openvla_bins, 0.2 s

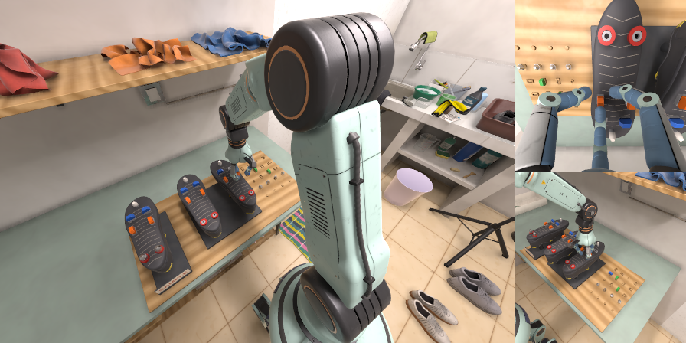R -68 4 692, -1 67 75, -99 9 -9, 33, tips 0 -24 146, 21 12 146, -22 13 149. Base. Camera 714, 0 -67 -75

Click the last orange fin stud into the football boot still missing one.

128 122 127 128 125 125 80 128 126 128 130 129 128 126 129 128 128 128 128
